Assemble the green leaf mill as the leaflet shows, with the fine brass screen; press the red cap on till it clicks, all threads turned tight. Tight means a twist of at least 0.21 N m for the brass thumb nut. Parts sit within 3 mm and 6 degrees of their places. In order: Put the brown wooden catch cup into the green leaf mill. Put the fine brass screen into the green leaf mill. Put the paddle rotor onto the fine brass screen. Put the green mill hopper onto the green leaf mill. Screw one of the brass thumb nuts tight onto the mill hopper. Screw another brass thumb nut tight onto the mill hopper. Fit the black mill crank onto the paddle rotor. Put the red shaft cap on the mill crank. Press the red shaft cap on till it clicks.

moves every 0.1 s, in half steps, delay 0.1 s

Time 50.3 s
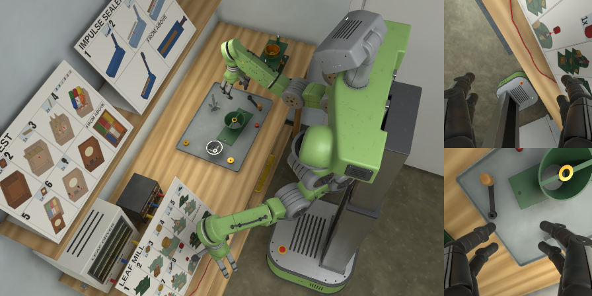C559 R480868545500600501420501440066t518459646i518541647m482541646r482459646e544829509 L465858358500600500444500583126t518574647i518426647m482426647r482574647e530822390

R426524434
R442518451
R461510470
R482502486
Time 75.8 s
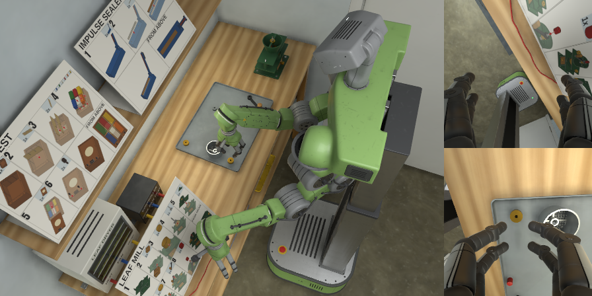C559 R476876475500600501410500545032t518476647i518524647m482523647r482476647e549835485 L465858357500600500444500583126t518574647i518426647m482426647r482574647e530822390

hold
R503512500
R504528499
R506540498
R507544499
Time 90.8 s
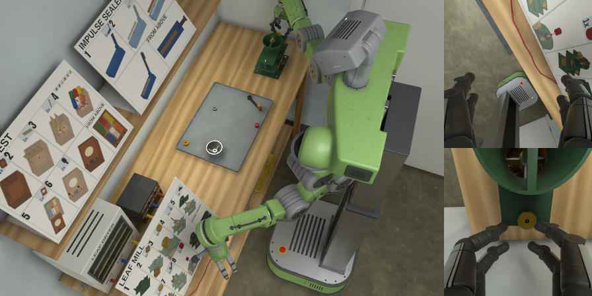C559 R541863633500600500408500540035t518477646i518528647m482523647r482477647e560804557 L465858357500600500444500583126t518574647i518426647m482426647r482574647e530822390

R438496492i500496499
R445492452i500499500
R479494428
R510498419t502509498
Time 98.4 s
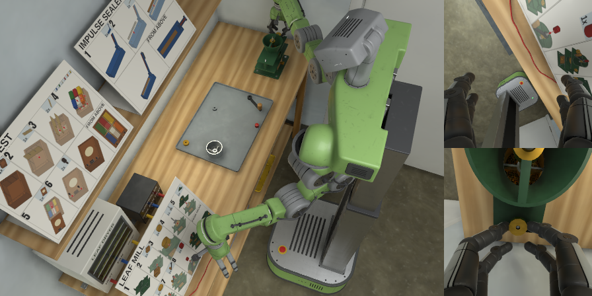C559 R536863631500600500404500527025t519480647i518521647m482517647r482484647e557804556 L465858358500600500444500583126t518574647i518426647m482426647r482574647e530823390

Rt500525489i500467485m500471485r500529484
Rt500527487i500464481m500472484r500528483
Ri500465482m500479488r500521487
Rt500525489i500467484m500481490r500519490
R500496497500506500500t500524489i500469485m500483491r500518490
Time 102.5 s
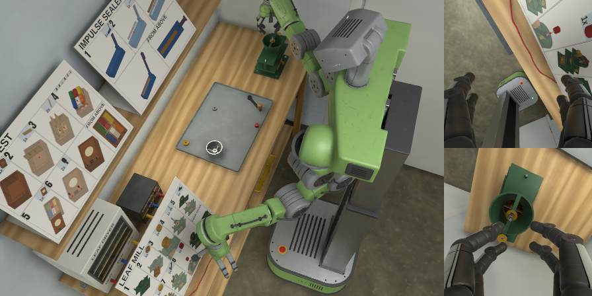C559 R521840610500600502400500492037t519473646i518526647m482526646r482474646e553798543 L465858358500600500444500583126t518574647i518426647m482426647r482574647e530823390

R440512423497412500500
R440524423499412498500
R440530423499412498500
R440532423497414500500
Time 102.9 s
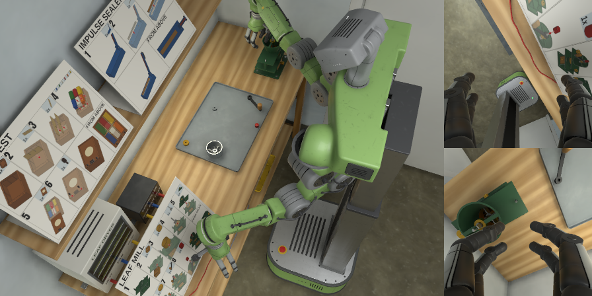C559 R508843594500600501426501433037t519473646i518526647m482526646r482474646e550799532 L465858358500600500444500583126t518574647i518426647m482426647r482574647e530823390

R443532423498414501500e485524461
R443530423500414500500e485526461
R441530424500414500500
R441528427498414501500
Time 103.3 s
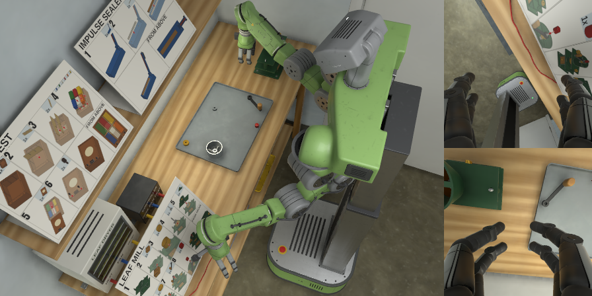C559 R494850578500600501482501402037t519473646i518526647m482526646r482474646e546804523 L465858358500600500444500583126t518574647i518426647m482426647r482574647e530823390

R441530424498414501500e482518471
R443528423500414500500e479516470
R443528423500414500500
R442526426498416501500
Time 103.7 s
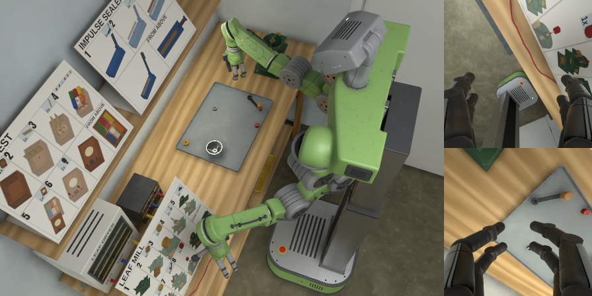C559 R481857561501600501545500411037t519473646i518526647m482526646r482474646e542807516 L465858358500600500444500583126t518574647i518426647m482426647r482574647e529823390

R442526426498414501500
R442524426500414503500
R441524424500414503500
R442522426498414501500
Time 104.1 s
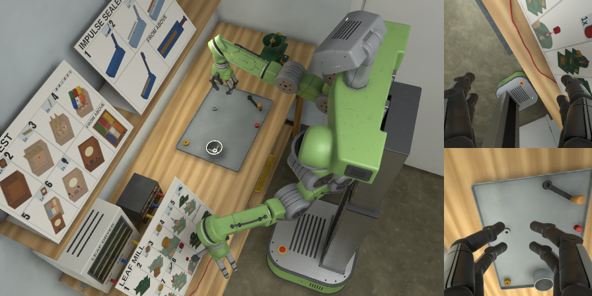C559 R468863545500600500590500456037t519473646i518526647m482526646r482474646e537807511 L465858358500600500444500583126t518574647i518426647m482426647r482574647e530823390

R442520426500414500500
R441520424500414503500
R442520426500414503500
R442520426500414503500
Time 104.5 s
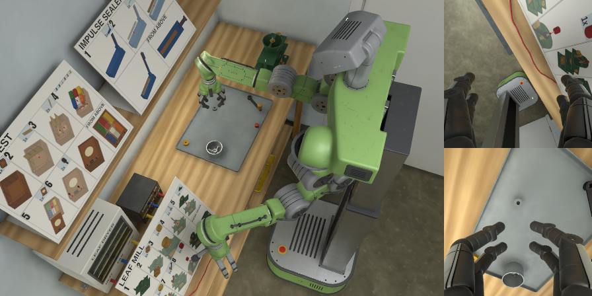C559 R455868529501600500598499520037t519473646i518526647m482526646r482474646e529806506 L465858358500600500444500583126t518574647i518426647m482426647r482574647e530823390

R441518427500414503500
R441518427498414501500
R442518426498416501500
R443516427500416503500
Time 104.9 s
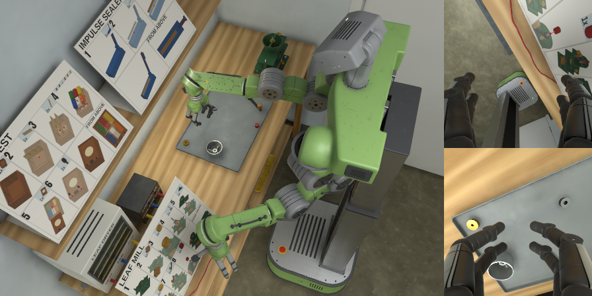C559 R442872513501600500566499575037t519473646i518526647m482526646r482474646e518804500 L465858358500600500444500583126t518574647i518426647m482426647r482574647e530823390

R446514433500420503500
R450512440500428503500
R463508453500444503500
R475504468500462503500
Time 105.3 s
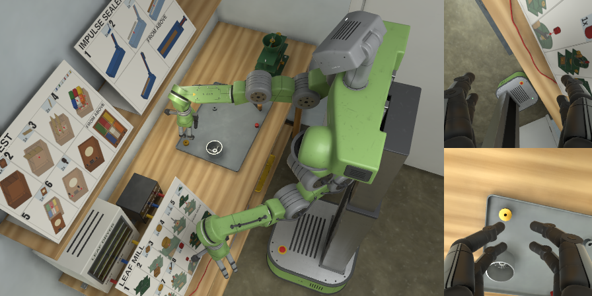C559 R430876499501600501515499599037t519473646i518526647m482526646r482474646e507799494 L465858357500600500444500583126t518574647i518426647m482426647r482574647e530823390

R489500489500480503500
R499498498
hold
R504498502498502501500
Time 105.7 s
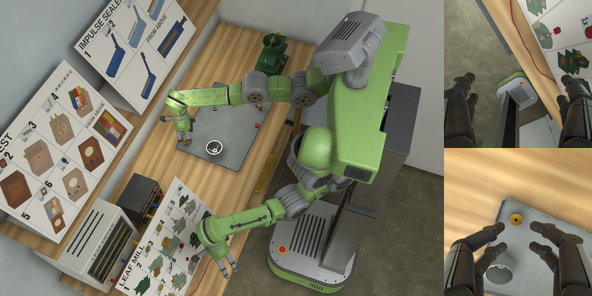C559 R427876496500600501502499600037t519473646i518526647m482526646r482474646e503797492 L465858357500600500444500583126t518574647i518426647m482426647r482574647e530823390

Re504552502
hold
hold
R506518501e500516500
R509536498
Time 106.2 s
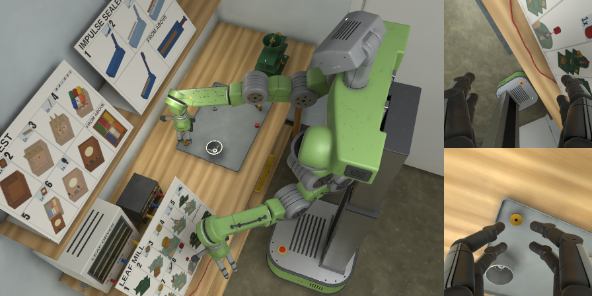C559 R427876496500600500503500600037t519473646i518526647m482526646r482474646e503797492 L465858357500600500444500583126t518574647i518426647m482426647r482574647e530823390

R510548497
R509546498
R507544499
R503532500
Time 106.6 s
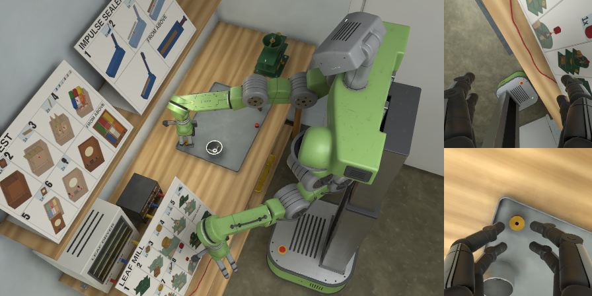C559 R429886495500600500503500600037t519473646i518526647m482526646r482474646e503803492 L465858357500600500444500583126t518574647i518426647m482426647r482574647e530823390

R503518500
hold
hold
R507500502t500502500i500497500m500498500r500502500
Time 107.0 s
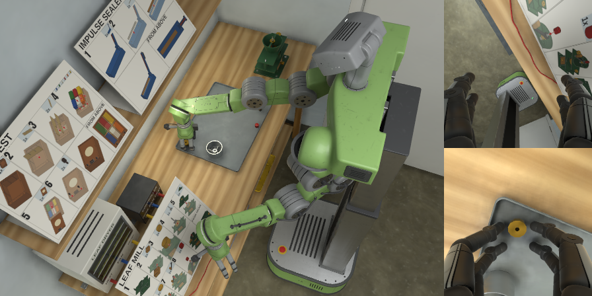C559 R428890495500600500503500600037t519473646i518526646m482526646r482474646e503805492 L465858357500600500444500583126t518574647i518426647m482426647r482574647e530823390

Rt500504500i500495500m500495500r500504500e506510501
R506500501t500504500
R506500501t500504500i500495500m500495500r500504500e503512500
Rt500504500i500495500m500495500r500504500e503516500 Le497498500
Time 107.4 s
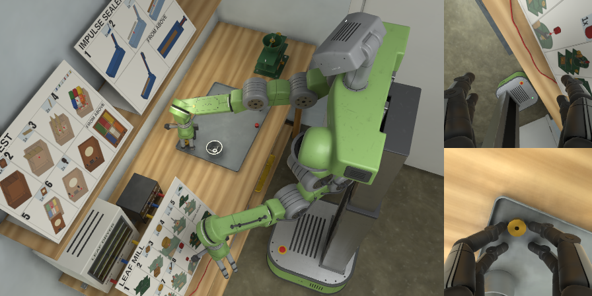C559 R429890495500600500503500600030t519476646i518523646m482523646r482477646e503806492 L465858357500600500444500583126t518574647i518426647m482426647r482574647e530823390

Rt500504500i500495500m500495500r500504500
Rt500504500i500495500m500496500r500504500
Rt500499500i500501500m500496500r500504500
Rm500496500r500504500
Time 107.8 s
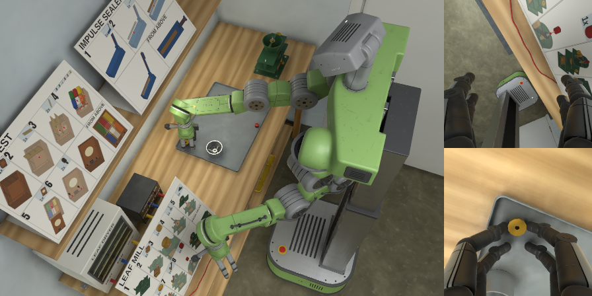C559 R429890495500600500503500600024t519480647i518519647m482517646r482481646e504808492 L465858357500600501444500583126t518574647i518426647m482426647r482574647e530823390

Rm500496500r500504500
Rm500496500r500504500
Rm500496500r500504500
Rm500496500r500504500
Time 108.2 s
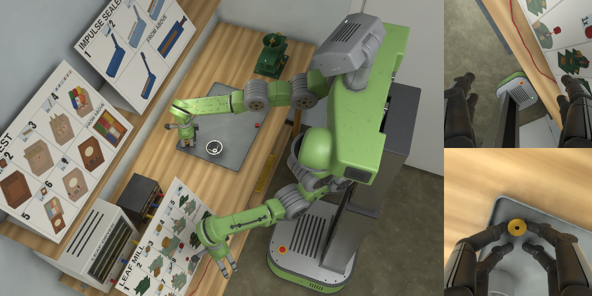C559 R429890495500600500503500600025t519478646i518520646m482513646r482485646e504808492 L465858357500600500444500583126t518574647i518426647m482426647r482574647e530823390

Rm500496500r500504500
Rm500496500r500504500
Rm500496500r500504500
Rm500496500r500504500
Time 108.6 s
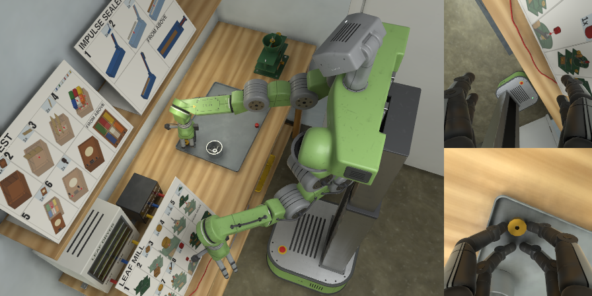C559 R429890495500600500503500600025t519478646i518520646m482509646r482490646e504808492 L465858357500600500444500583126t518574647i518426647m482426647r482574647e530823390

R503496500m500496500r500504500
R503482500i500499500m500499500r500501500
R505466504t500505499i500492498m500493497r500506497
R517464515500508500500t500510497i500486495m500487493r500513493
